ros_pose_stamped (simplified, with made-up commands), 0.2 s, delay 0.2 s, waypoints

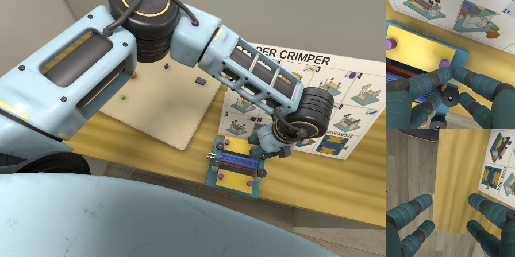R 323 -343 305, 0 0 -100, 97 24 0, 40, tips 19 -28 131, 19 28 131, -19 28 131, -19 -28 132. L 354 -104 98, 7 4 -100, 43 -90 0, 0, tips 19 8 128, 19 -5 126, -19 -17 130, -19 17 131. Base. Head 19 63. Camera 112 18 596, 43 15 -89, 33 -94 0
right_pose: {position: {x: 0.3228, y: -0.3427, z: 0.3052}, orientation: {x: 0.616, y: 0.788, z: -0.001, w: 0.000}}
right_gripper: {position: 0.0397}
right_thumb: {thumb_x: 0.0186, thumb_y: -0.0282, thumb_z: 0.1311}
right_index: {index_x: 0.0186, index_y: 0.0278, index_z: 0.1311}
right_middle: {middle_x: -0.0186, middle_y: 0.0278, middle_z: 0.1314}
right_ring: {ring_x: -0.0186, ring_y: -0.0284, ring_z: 0.1316}
left_pose: {position: {x: 0.3535, y: -0.1043, z: 0.0983}, orientation: {x: -0.974, y: -0.222, z: -0.038, w: 0.011}}
left_gripper: {position: 0.0000}
left_thumb: {thumb_x: 0.0187, thumb_y: 0.0085, thumb_z: 0.1275}
left_index: {index_x: 0.0186, index_y: -0.0052, index_z: 0.1260}
left_middle: {middle_x: -0.0186, middle_y: -0.0168, middle_z: 0.1304}
left_ring: {ring_x: -0.0186, ring_y: 0.0169, ring_z: 0.1305}
base: {forward: 0.0000, left: 0.0000, turn_left: 0.000}
head: {pan: 0.336, tilt: 1.101}

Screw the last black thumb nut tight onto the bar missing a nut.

right_pose: {position: {x: 0.3229, y: -0.3428, z: 0.3051}, orientation: {x: 0.616, y: 0.788, z: -0.001, w: 0.000}}
right_gripper: {position: 0.0396}
right_index: {index_x: 0.0186, index_y: 0.0279, index_z: 0.1310}
right_middle: {middle_x: -0.0186, middle_y: 0.0279, middle_z: 0.1313}
right_ring: {ring_x: -0.0186, ring_y: -0.0285, ring_z: 0.1316}
left_pose: {position: {x: 0.3519, y: -0.1239, z: 0.0983}, orientation: {x: -0.951, y: 0.307, z: -0.038, w: -0.013}}
left_gripper: {position: 0.0111}
left_thumb: {thumb_x: 0.0187, thumb_y: 0.0140, thumb_z: 0.1301}
left_index: {index_x: 0.0186, index_y: -0.0126, index_z: 0.1295}
left_middle: {middle_x: -0.0186, middle_y: -0.0123, middle_z: 0.1290}
left_ring: {ring_x: -0.0186, ring_y: 0.0114, ring_z: 0.1290}
base: {forward: 0.0005, left: 0.0002, turn_left: 0.000}
